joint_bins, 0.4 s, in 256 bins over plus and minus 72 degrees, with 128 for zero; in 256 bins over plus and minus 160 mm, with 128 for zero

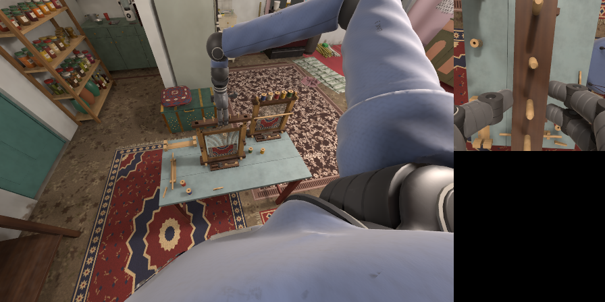R joints 107 43 -117 109 -71 7 -14, 731 -264 414, 0 0 -100, -98 21 0, 34, tips 0 -28 176, 15 28 178, -15 28 178. Torso joints 907. Base. Head -23 53. Camera 126 -36 994, 54 -23 -81, -40 -92 0

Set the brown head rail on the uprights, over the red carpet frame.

128 128 126 128 130 127 128 33 128 128 128 128 128 128 128 128 128 129 128 128 128 128 128
